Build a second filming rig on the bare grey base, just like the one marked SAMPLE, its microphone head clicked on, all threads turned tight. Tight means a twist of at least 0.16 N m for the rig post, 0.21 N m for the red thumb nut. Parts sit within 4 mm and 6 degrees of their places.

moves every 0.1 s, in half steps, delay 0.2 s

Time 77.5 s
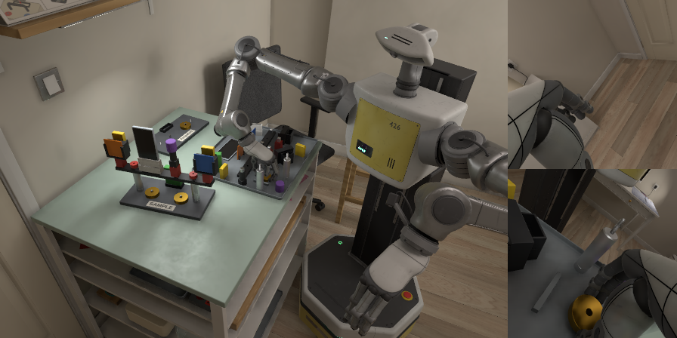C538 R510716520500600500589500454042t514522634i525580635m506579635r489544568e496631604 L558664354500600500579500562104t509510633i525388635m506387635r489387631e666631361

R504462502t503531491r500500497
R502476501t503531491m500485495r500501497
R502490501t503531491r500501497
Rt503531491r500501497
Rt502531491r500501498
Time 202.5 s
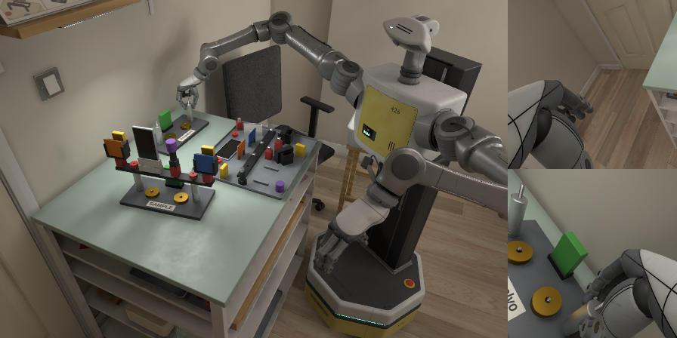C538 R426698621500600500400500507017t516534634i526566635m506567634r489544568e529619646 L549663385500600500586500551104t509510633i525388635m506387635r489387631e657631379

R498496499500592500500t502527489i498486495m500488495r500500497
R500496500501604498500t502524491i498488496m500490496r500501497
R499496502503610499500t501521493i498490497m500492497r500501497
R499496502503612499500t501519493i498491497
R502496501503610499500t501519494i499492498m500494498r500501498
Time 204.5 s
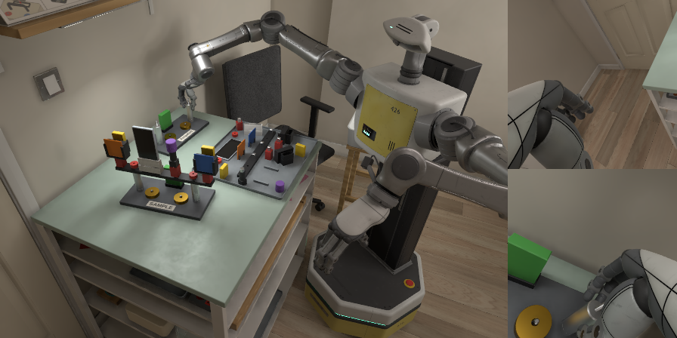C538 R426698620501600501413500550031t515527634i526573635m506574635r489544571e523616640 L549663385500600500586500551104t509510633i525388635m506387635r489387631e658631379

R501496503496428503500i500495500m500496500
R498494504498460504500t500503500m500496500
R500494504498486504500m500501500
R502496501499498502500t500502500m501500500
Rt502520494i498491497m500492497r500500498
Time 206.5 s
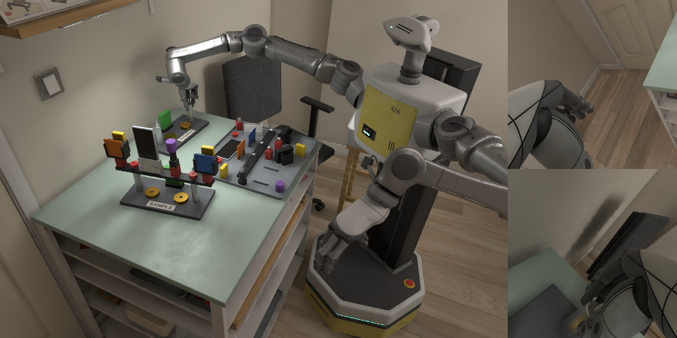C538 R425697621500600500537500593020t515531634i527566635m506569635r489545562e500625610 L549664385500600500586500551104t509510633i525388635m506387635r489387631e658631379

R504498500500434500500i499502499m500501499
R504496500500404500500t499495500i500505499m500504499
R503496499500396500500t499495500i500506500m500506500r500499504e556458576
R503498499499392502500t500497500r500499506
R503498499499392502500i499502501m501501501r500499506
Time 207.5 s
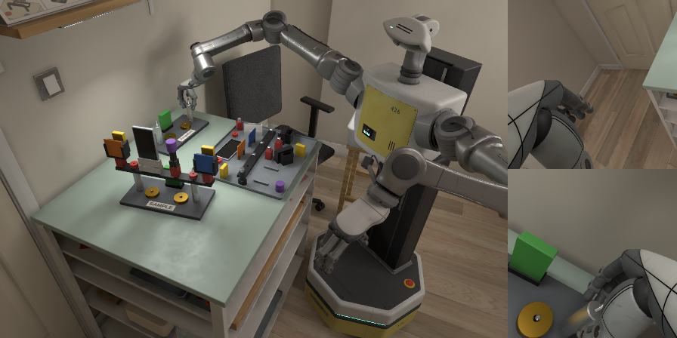C538 R426698620501600500406501533028t515528634i526572636m507573635r490543571e525617642 L549663385500600500586500551104t509510633i525388635m506387635r489387631e658631379

R500496504498448504500t500503501i500496500m500495500
R500496504496478503500t500503501m499500500
Rt500502499i500497499m500498499
Rt502520493i498489496m499491496r500500498
Rt504533487i497483494m499484493r500500497
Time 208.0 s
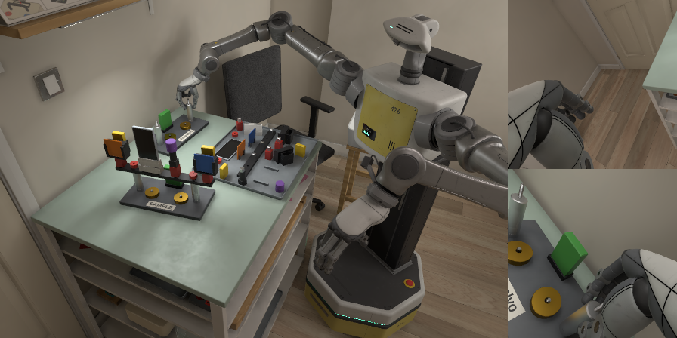C538 R426698621500600500400500502022t515531635i526567636m507569635r490543571e529619646 L549663385500600500586500551104t509510633i525388635m506387635r489387631e658631379

R502496501500502500500t503532487i497484494r500500497
R503496499500526500500t503532487i497484494m500486494r500500497
R503496499500556500500t503530489m500487495r500500497e479486477
R502496501500578500500t502527490i498486495m500488495r500500497
R502496501503594499500t502524492i499487496m500489496r500500497
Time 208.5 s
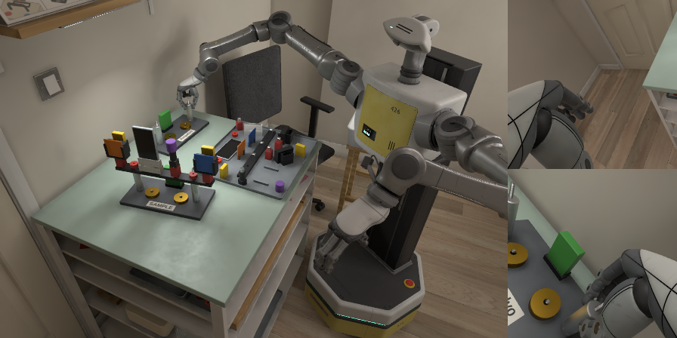C538 R426698621500600499402500521017t516533634i525566635m506567634r490543567e528618645 L549663386500600500586500551104t509510633i525388635m506387635r489387631e658631379

R502496501503604499500t501520494i499489497m500491497r500501497
R500496500503610499500t500516495i498491497m500492497r500501497
R503496499503610499500t500513496i498494498m500494498e423502408
R503496499503610499500t500510497i499496498m500496498r500501498
R503496499501610498500t500506498i499497499m500498499
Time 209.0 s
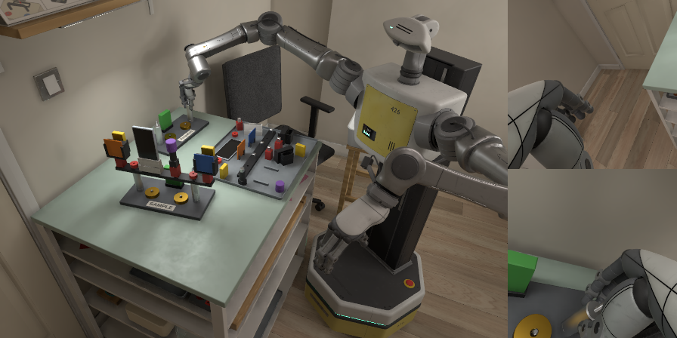C538 R426698621500600499458501591018t515532634i526565635m507567635r490544562e513616629 L549663385500600500586500551104t509510633i525388635m506387635r489387631e657631379

R503496499501610498500t500502500i500499500m500499500r500500501
R504496497501598498500t500501500i500500501m499500500
R504498497503560499500t500501500i500501500m500501500
R504498497502510501500t500500499
R504498500500454500500t500499499i500501499m500500499
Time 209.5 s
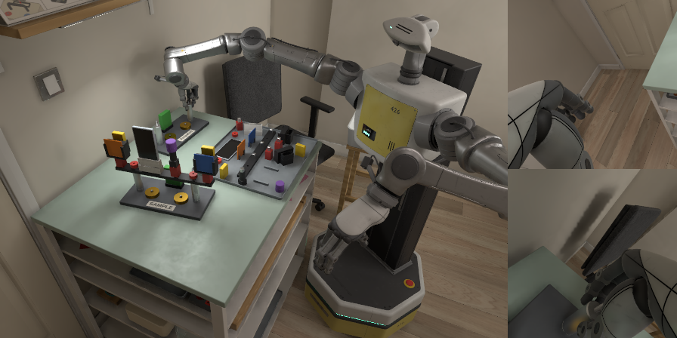C538 R425698621500600500541500591021t515531634i526567636m507569636r490545562e499626609 L549664385500600500586500551104t509510633i525388635m506387635r489387631e658631379

R504496500500414500500t499496500i500503500m500502500
R504496500500396500500t499496501i500507500m500505500r500499503e553450575
R503496499500392500500r500499506
R503498499500394500500t500499500i499503500r500499506
R503498499499394502500t500501500r500500505
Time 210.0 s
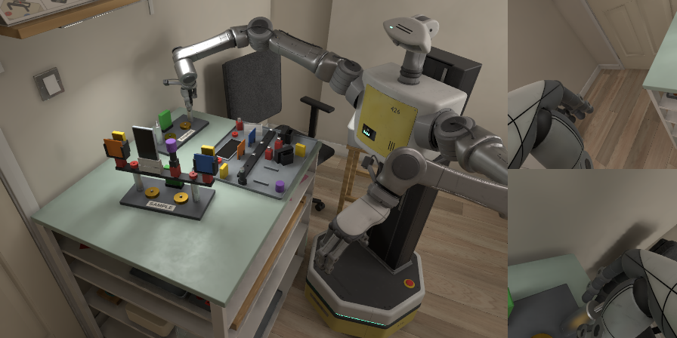C538 R426698621501600500470500595031t515526634i526573635m507573635r490544566e510616625 L550663385500600500586500551104t509510633i525388635m506387635r489387631e658631379

R502498501497394501500
R504496502497396501500t501503500i500498500m500498500r500500502
R504496502497406501500t501506500i500495500m500495500
R502496501497416501500i500495500
R499496502498436504500t501505500i500495500m500495500
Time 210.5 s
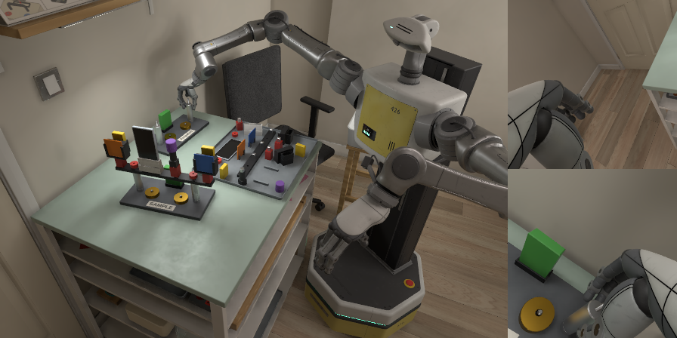C538 R426698620501600501405501532026t515530634i525572636m507572635r490544571e526617643 L549663386500600500586500551104t509510633i525388635m506387635r489387631e658631379

R498496504498466504500t500508498i500496499m500496499r500500499
Rt502522493i499491497m499491496r500500497
Rt504532487i498487495m499487494
R501496503t503528489i498490496m499489495r500500497
R501496503500516500500t503527490i498489496m500488495r500500497
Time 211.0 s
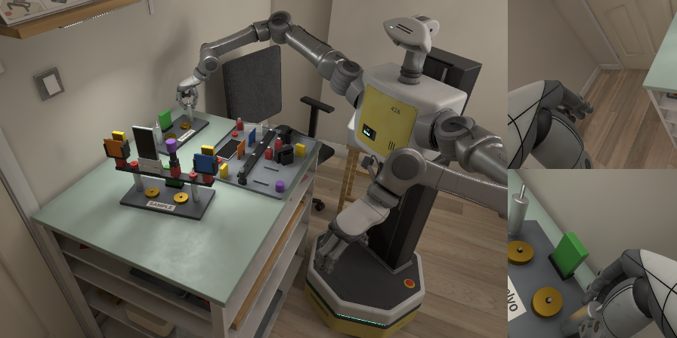C538 R426698620500600500400500502017t516534634i525566635m506568635r490544568e529619646 L549664385500600500586500551104t509510633i525388635m506387635r489387631e657631379

R501496503500546500500t502526490r500500497
R501496503500572500500t502523492i499490497m500489496r500500497e471486470
R499496502500590500500t502521492i499491497r500501497
R499496502500602500500t501520493m499490496r500501497
R501496503502610501500t501519494i498492498r500501497e430488420
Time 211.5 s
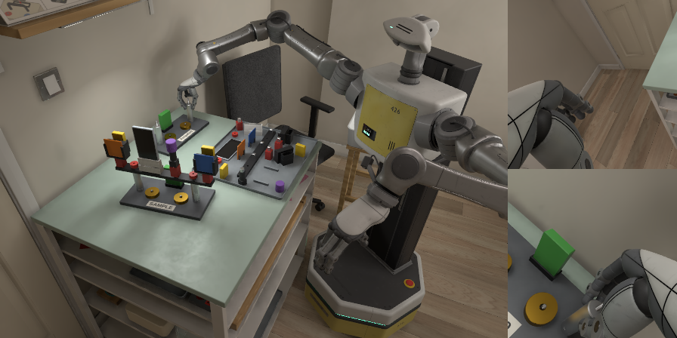C538 R426698620500600499411501545017t516534634i526566635m507569635r490544564e524616641 L549663385500600500586500551104t509510633i525388635m506387635r489387631e658631379

R501496503503610499500t501518494i498493498m500491497
R501496503503610499500t501518494r499501498
R504496502501612498500t501516495i499494498m500493497
R504496502501612498500t500507498i500497499m500497499r500501500
R504496502501608498500t500501500i500501500m499500500r501499501
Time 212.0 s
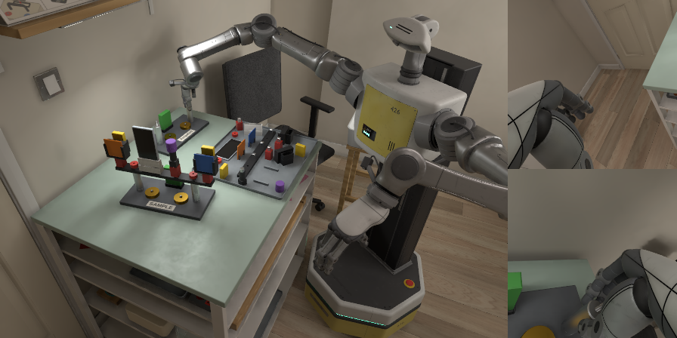C538 R425698621499600499489501599018t516533634i526566635m507569635r489546560e507617621 L549664385500600500586500551104t509510633i525388635m506387635r489387631e658631379

R504496500501576498500t500499500m500501500
hold
R504498500502474501500i500501500m500501500
R504498500502426501500t500499500i500502500m500502500
R504496500500400500500t499496500i500505500m500505500r500500502
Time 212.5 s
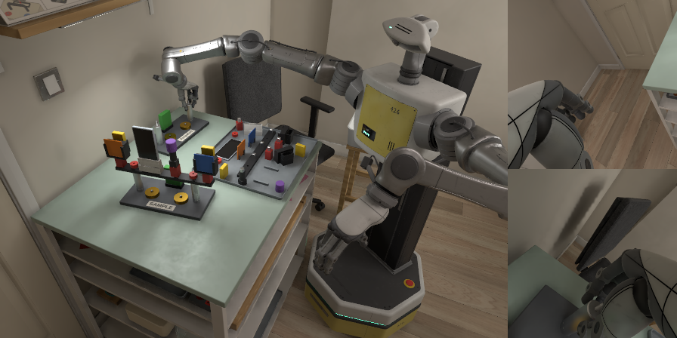C538 R425698621500600500535500594022t515531634i526568635m507570635r490545561e500624610 L549664385500600500586500551104t509510633i525388635m506387635r489387631e658631379

R504496500500392500500t499496499i500505500m500503499r500499505e559456580
R503496499500390500500t500497500m500502500r500499506
R501498498499390502500t500499500r500499506
R503498499499390502500r499500505
R503496499497392501500t500501500
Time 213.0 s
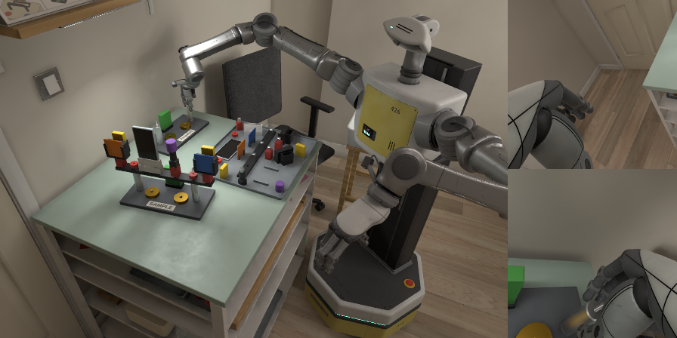C538 R426698621501600500443500582031t515527634i526573635m506574635r490543568e516615632 L549664385500600500586500551104t509510633i525388635m506387635r489387631e658631379

R504496500497400501500t501505500i500497500m500496500r500500502
R503496499499410502500i500496500m500495500
R503496499498422504500t501505500m500495500
R501496503498452504500t501504500i500496500m500496500
R500496504498480504500t501515496i499494498m500493497r500500499
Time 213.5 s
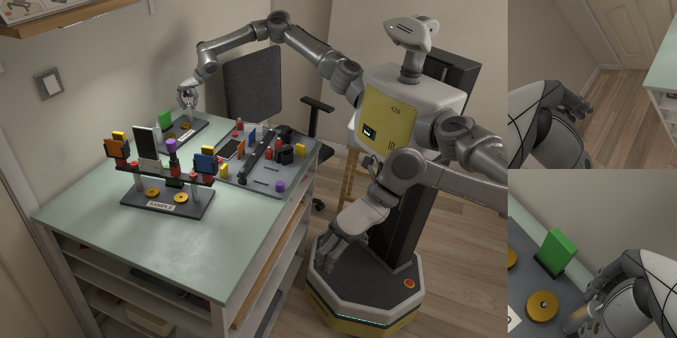C538 R426698621501600501400501506022t515531634i526569635m506570636r490543571e528618645 L549663385500600500586500551104t509510633i525388635m506387635r489387631e658631379

Rt503531487i497486495m500486493r500500497
R500496500499500502500t505539481i497483493m499483491
Rt504536484i498485495m499485493r500500497
R500494500500504500500t504536485i498484495m499484493r500500497
R501496498500532500500t503534485i497485495m500485493r500500497
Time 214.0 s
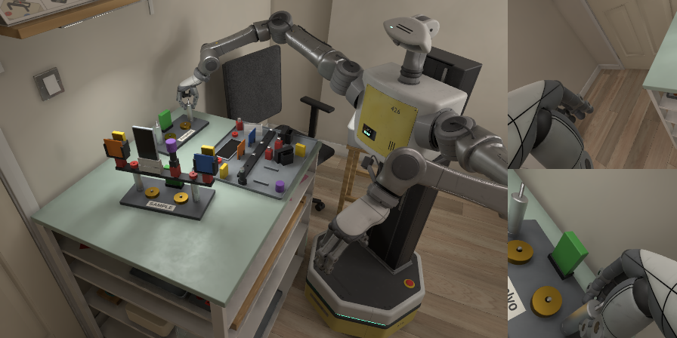C538 R426698621500600500400500502017t516534634i526566634m506567634r490543568e529619646 L549663385500600500586500551104t509510633i525388635m506387635r489387631e657631379

R501496498500562500500t503529488i497488495m500487494r500500497
R500496500500582500500t502522492i498491497m500490496r500501497e464484462
R500496500502596501500t501518494i499493498m500492497r500501497
R500496500502604501500t501517494m500493497r500501497
R500496500503610499500t501516495i498494498e428494415
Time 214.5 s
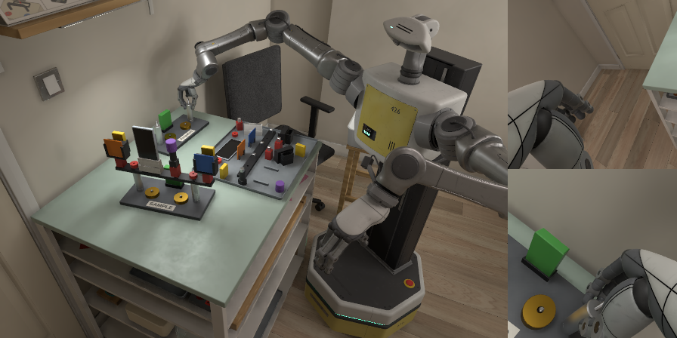C538 R426698621500600499416501555018t516534634i526567635m507568635r490544563e523616640 L549664385500600500586500551104t509510633i525388635m506387635r489387631e657631379

R500496500503610499500t501516495m500493497r499501498
R500496500503610499500t501520494i498492498m500491497r499502499
R502496501503610499500t501513496i499495498m500494498r500501500
R502496501503608499500t500503500i500499500m500499500r501499501
R503496499501590498500t500500499i500501500m500501500
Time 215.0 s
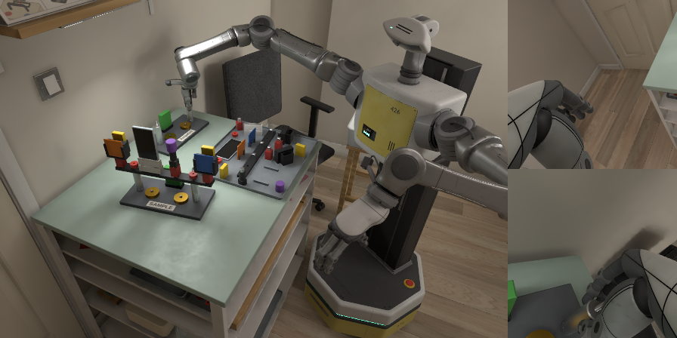C538 R426698621500600499501501600018t516533634i525567635m507567635r489546560e505619618 L549664385500600500586500551104t509510633i525388635m506387635r489387631e658631379

R503496499500550500500t500500499
R503498499502498501500t500500499i500501500m500501500
R504496500502444501500t500499500i500501500m500501499
R504496500500410500500t499497500i500504500m500504499e544448565
R504496500500396500500t499496500
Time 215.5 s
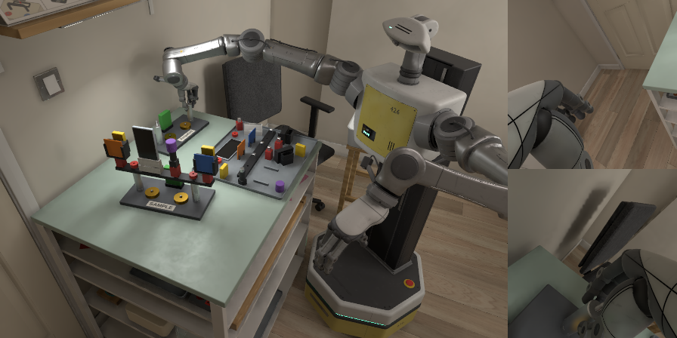C538 R425698621500600500524500597023t515531634i526569635m507570635r490545561e501622613 L549664385500600500586500551104t509510633i525388635m506387635r489387631e658631379

R503498499500392500500m500502500
R503498499499392502500t500499500r500499505
R502496501499394502500i500501500m500500501r500499506
R504496502497394501500m500501501r500499506
R502498501497398501500t500502501i500498501m500499501r499500506
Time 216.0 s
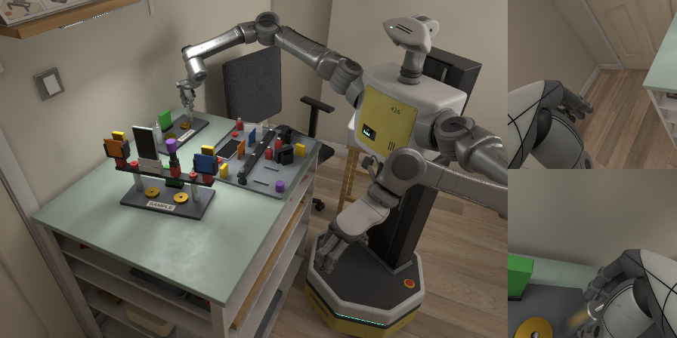C538 R426698621500600501433500574030t515527634i526572635m507573635r490544566e518615634 L549663385500600500586500551104t509510633i525388635m506387635r489387631e658631379

R504498502497408501500t500503500i500496500m500495500
R502498501499416502500t501504500i500495500
R501496503498440504500t501504500i500496500m500495500
R500494504498472504500m500500499
Rt500501500m500499500
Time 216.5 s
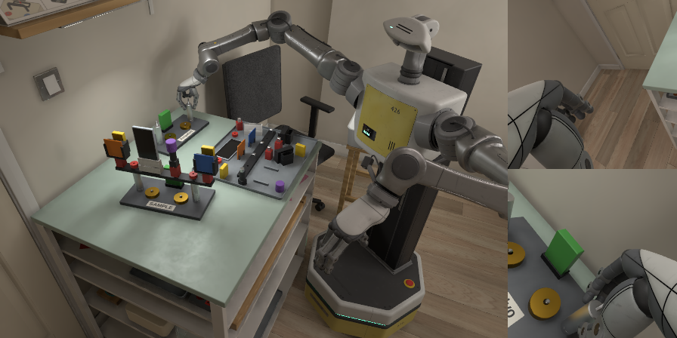C538 R426698620501600501400501505022t515531634i526568635m507569636r489544571e529618646 L549663386500600500586500551104t509510633i525388635m506387635r489387631e658631379

Rt502518494i499492497m499491496r500500498
Rt504532487i497484494m499484493r500500497
Rt504535484i497483493m499484492r500500497
R503498499498520499500t504534486m499485493r500500497
R503498499498552499500t503532487m500485494r500500497e479484477
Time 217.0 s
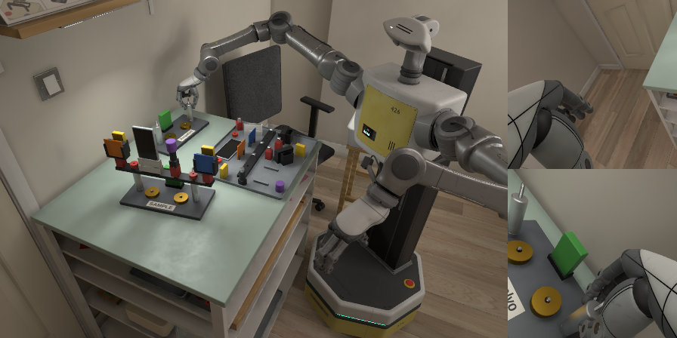C538 R426698621500600500400500501017t516533633i525566635m506566634r489544569e529619646 L549663385500600500586500551104t509510633i525388635m506387635r489387631e657631379

R501498498500574500500t502529489i498484495m500487495r500500497
R501496498503590499500t502525490i498486495m500488495r500501497
R501496498503602499500t501522492i498489496m500490496r500501497
R500496500503610499500t501518494i498490497m500491497r500501497
R500496500503610499500t500516495i498491497m500493497r500501497
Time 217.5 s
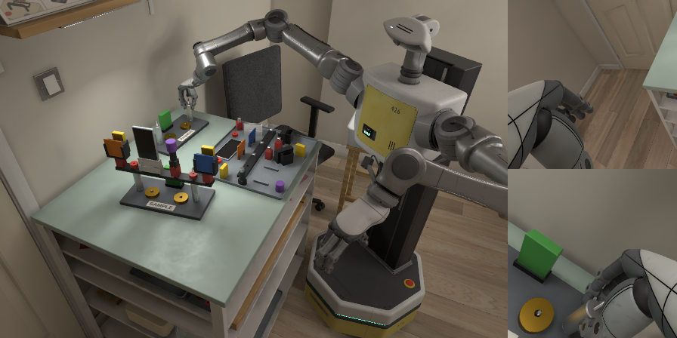C538 R426698621500600499423501564017t516533634i526566635m506566634r489545564e521615638 L549664385500600500586500551104t509510633i525388635m506387635r489387631e657631379

R501496498503610499500t500516496i498492498m500493498
R501498498501610498500t500513496i499494498m500495498e428526399
R501498498501610498500t500505498i500498499m500498499r500500501
R501496498503604499500t500500499i501500500m500500499
R502498496502568501500i500501500m500501500
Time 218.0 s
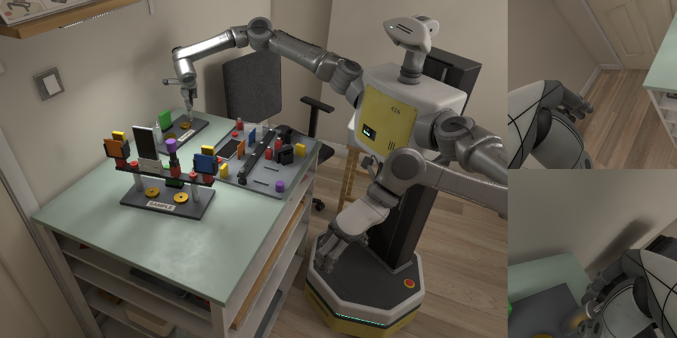C538 R426698621500600499522501597020t515531634i526566635m507567635r489545562e503620615 L549663385500600500586500551104t509510633i525388635m506387635r489387631e658631379

R504498497500520500500t500500501i500501500
R504496500500464500500t500499501i499501500m500499500
R504496502500420500500t500497500i500503500m500501500
R503496499500398500500t499496500i500506500m500505500r500499502
R503498499500394500500r500499505
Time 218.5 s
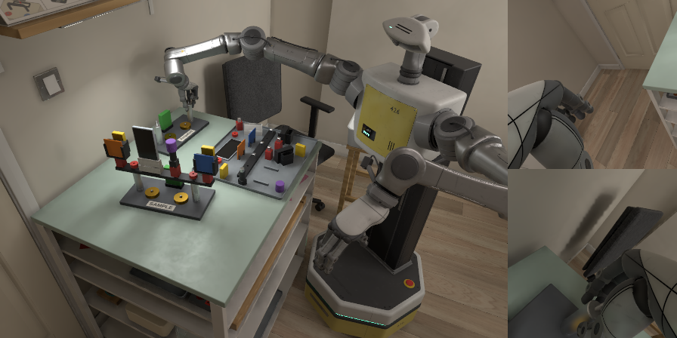C538 R426698621500600500503500600024t515529634i526569635m507570635r489545562e503620615 L549663385500600500586500551104t509510633i525388635m506387635r489387631e658631379

R503498499499394502500t500499500r500499506
R503498499499394502500r500499506e564486579
R503496499499392502500i499500500
R504496500499394502500t500502500i499499500m500499500r500500503
R505498503497404501500t501504500i500495500m500495500
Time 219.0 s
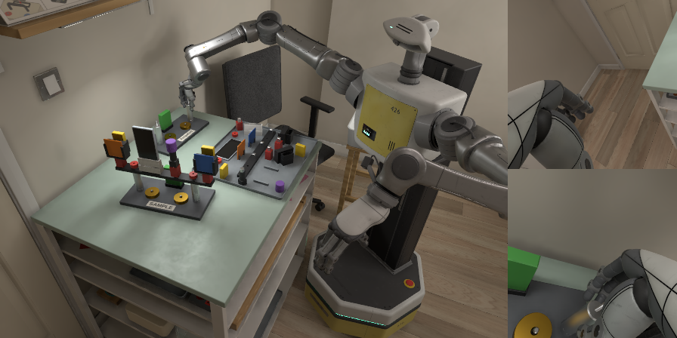C538 R426698620501600500425500566031t515527634i526574635m507574635r489544570e520615636 L549663385500600500586500551104t509510633i525388635m506387635r489387631e658631379

R503498504497414501500
R500496504499430502500t501504500i500495500m500495500
R498496504498460504500m500501500
Rt499500500i500499500m500499500
R502496501t502518494i499492497m500491496r500500498
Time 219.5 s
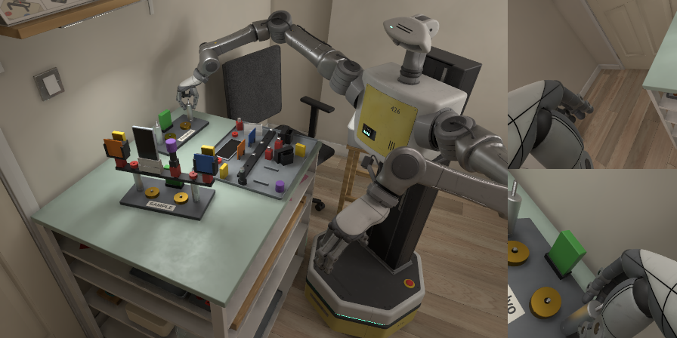C538 R426698621500600501400500503022t515531634i526568635m507569635r489544571e529618646 L549663386500600500586500551104t509510633i525388635m506387635r489387631e658631379

Rt504535486i497484494m499483492r500500497
R502498501500510500500t503532487m499485493r500500497
R502498501499540497500t503531487m499486494r500500497
R502498501499566497500t504534485i498485494m499485493r500500497
R502496501502584501500t503534485i498484494m500484493r500500497e460482457
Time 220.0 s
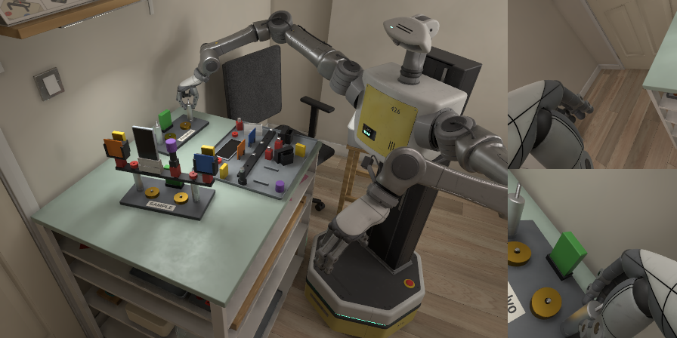C538 R426698621500600499401501514017t516533633i525566635m506567634r489544568e528618645 L549663385500600500586500551104t509510633i525388635m506387635r489387631e658631379

R502496501502598501500t503531487i498485494m500485493r500501497
R502496501503608499500t502528489i498487495m500486494r500501497
R502496501503610499500t502525490i498489496m499488495r500501497
R502496501503610499500t501522492i498490497m499489496r500501497
R502496501501610498500t501520493i498491497m499491496e425522400
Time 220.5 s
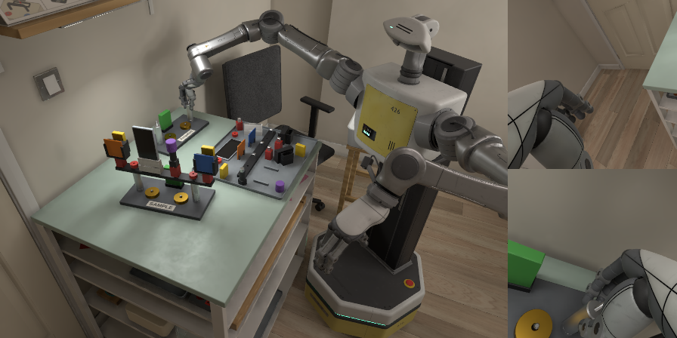C538 R426698621500600499448501586017t516533633i526565634m507567634r489545563e515615631 L549664385500600500586500551104t509510633i525388635m506387635r489387631e658631379

R504496502501610498500t500511497i499496498m500495498
R504496500501608498500t500501500i500500499m501500500r500499502
R504498497501584498500t500501500i500501500
R504498497501540498500t500500499m500501500
R504496500500486500500i500501500
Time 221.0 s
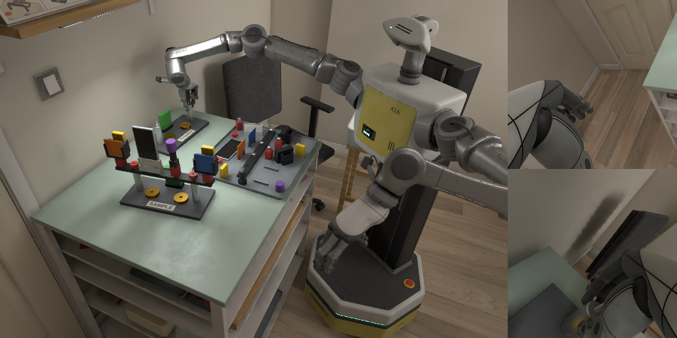C538 R425698621500600500539500592020t515531634i526567634m507569635r489545563e499625609 L549664385500600500586500551104t509510633i525388635m506387635r489387631e658631379

R504498500500434500500t500499500i500501500m500501500
R504496500502404501500t499496500i500504500m500504500
R503496499501394503500m500504499
R503496499499392502500m500502500e560468581
R503498499500390500500i500502500m500501500r500499504
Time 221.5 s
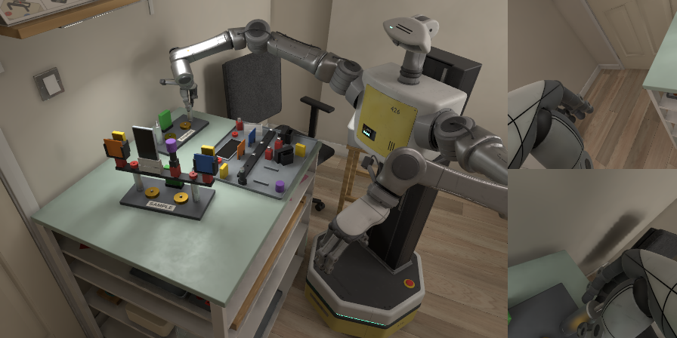C538 R426698621500600500484500599028t515528633i526570635m507572635r489545563e508617622 L550663385500600500586500551104t509510633i525388635m506387635r489387631e658631379

R503498499500390500500t500500501i500502501r500499506
R503498499497392501500m500501501r500499506
R504498500497398501500t500502501i499498501m500498501r500500505
R504496502499408502500t501505500i499495500m500496500
R504496502499418502500t501506500i500494500m500495500
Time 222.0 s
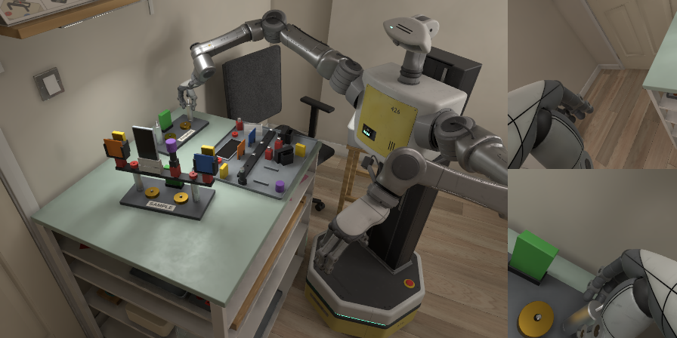C538 R426698620501600500409501541030t515527634i526573636m507573635r489543570e524616641 L549663385500600500586500551104t509510633i525388635m506387635r489387631e658631379

R501496503498446504500t501505500m500495500
R500496504498476504500t500507498i500496499m500497499r500500499
Rt502523492i498489496m499491496r500500497
R502496501497502501500t504533486i497485494m499487493
Rt503530488i498487495m499489494r500500497
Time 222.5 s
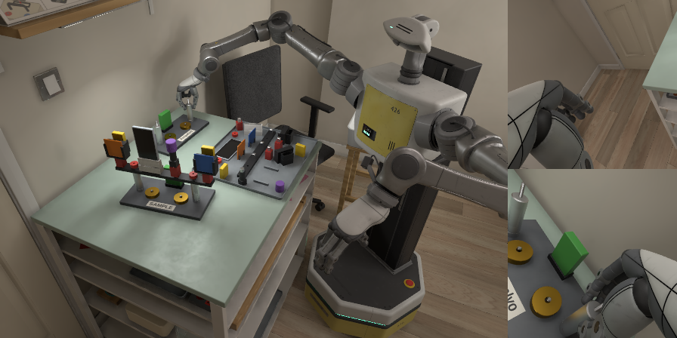C538 R426698621500600501400500501019t516532634i526566635m507568635r489544570e529618646 L549663385500600500586500551104t509510633i525388635m506387635r489387631e658631379

Rt503529489i498486495m500488495r500500497
R500496500500518500500t503528490i498487496r500500497
R500496500500542500500t502523492i498489497m500491497
R500496500500556500500t501510497i499496498m499496498r500500501
R500496500502560501500t500500499i500500499m499500500e472484468
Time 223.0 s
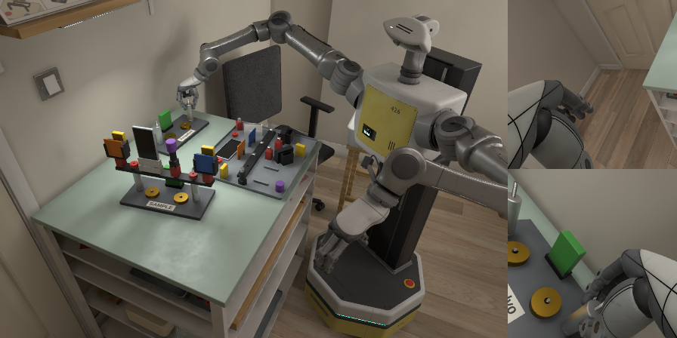C538 R426698621500600499401500516017t516533634i526566635m507568635r489544566e528618645 L549663385500600500586500551104t509510633i525388635m506387635r489387631e658631379

R500496500502540501500t500499500i500501500
Rm500501500
R504496502503484499500t500501500i500501500
R504496502500458500500t500499500i500502500m500502500
R504498502500446500500t500497500i500504500m500504500
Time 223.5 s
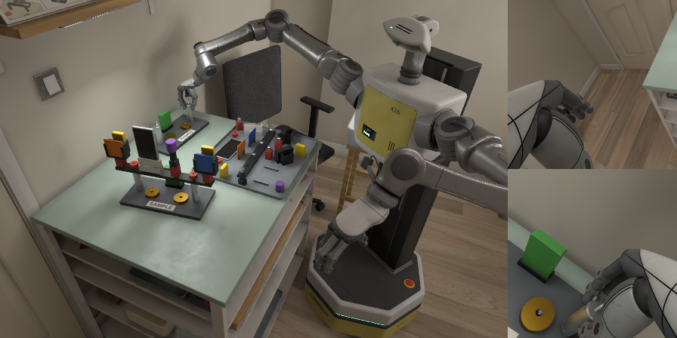C538 R426698621500600500408500538022t515530634i526567635m506569635r489544567e525616642 L549664385500600500586500551104t509510633i525388635m506387635r489387631e658631379

R502498501500444500500
R501496498499462502500i500504500m500502500r500500501
Rr500500502
R503496499i499502500m500501500r500500503
R503498499500500500500t500502500i499500500m501500500r500500503
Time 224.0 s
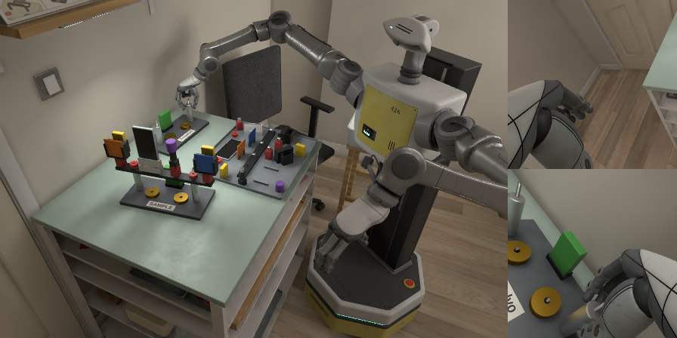C538 R426698621500600500400500503029t515528634i526573635m506573635r489544568e529618646 L549663385500600500586500551104t509510633i525388635m506387635r489387631e658631379

Rt501505500i499496500m501497500
Rt501508500i500492500m500493500
Rt500499500i500491500m500490500
Rt501508498i500499499m500499499r500500499
Rt502525491i498494497m499494496r500500497
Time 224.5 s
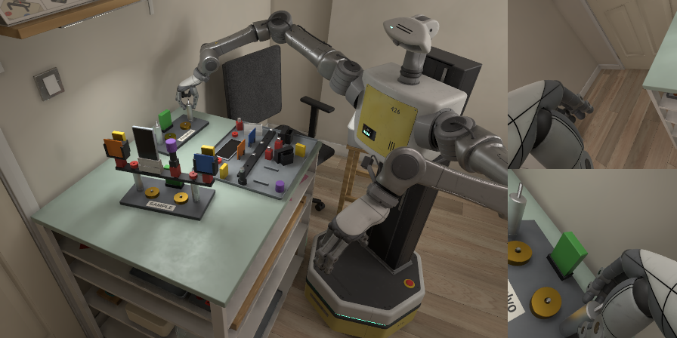C538 R426698621500600500400500503021t515530635i526567636m507567635r489544571e529618646 L549663385500600500586500551104t509510633i525388635m506387635r489387631e658631379

Rt505541481i497486493m499487491
Rt506543478i497483492m499483491r500500497
Rt505543478i497480492m499482491r500500497
R500494500500514500500t505542479r500500497
R500494500500530500500t505542479r500501497
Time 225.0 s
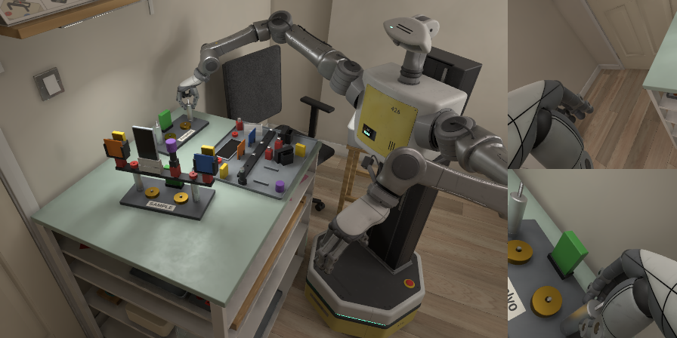C538 R426698621500600500400500503017t516534633i524567634m506567633r489544567e529618646 L549663385500600500586500551104t509510633i525388635m506387635r489387631e657631379

R500496500500540500500t505542479r500501497
R499494502499544502500t505542479r500501497
R499494502502544501500t505542479r500501497
R499494502502542501500t504542479
R499494502502544501500t504542479r500501498
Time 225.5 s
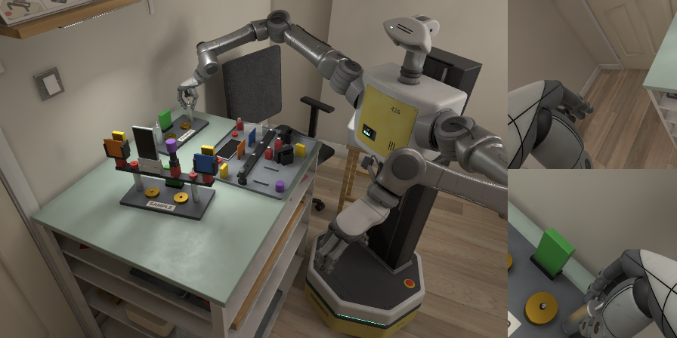C538 R426698621500600500407500536017t516534633i524567634m505567633r489545562e526617643 L549664385500600500586500551104t509510633i525388635m506387635r489387631e658631379

R500494500500544500500t504542479r500501499e472490468
R500494500500544500500t504542479
R502494501502542501500t504542479
R502494501502530501500t504542479i498480492
Rt503542479
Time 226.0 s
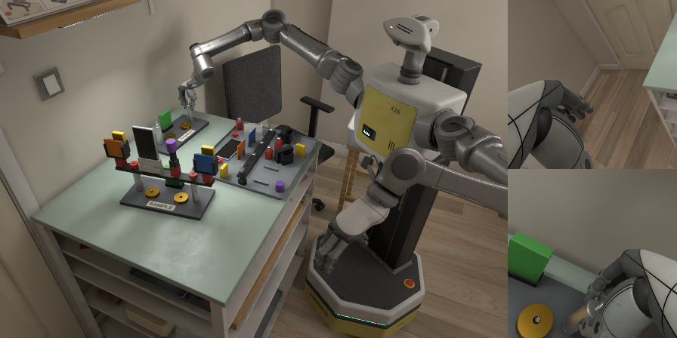C538 R426698621500600500427500568017t516534633i524567634m505567634r489547560e520615636 L549663385500600500586500551104t509510633i525388635m506387635r489387631e658631379

Rt503542479m500482492
Rt503542479
Rt502536483i497483493m500485493
R500496500500504500500t500516495i499493498m500494497
Rt500499500i500501500m500501500
hold
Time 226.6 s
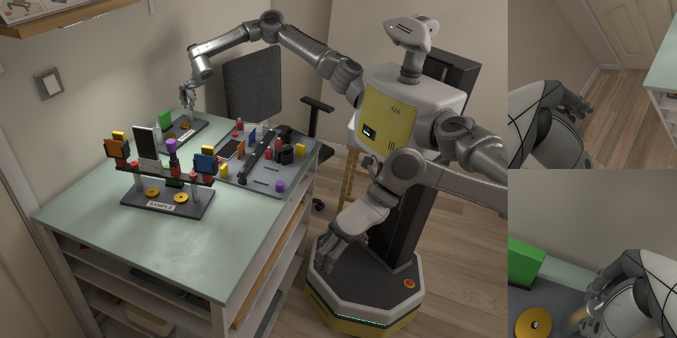C538 R426698621500600500430500572017t516534633i525567634m505567634r489547560e519615635 L549663385500600500586500551104t509510633i525388635m506387635r489387631e658631379

R500496500500498500500i500501500m500501500
R502496501500464500500t500501500i500501500m500501500
R503498499500424500500t500500499i500502500m500502500
R504498500499408502500t500498499i500504500m500504500
R504496502497410501500t500497499i500502500
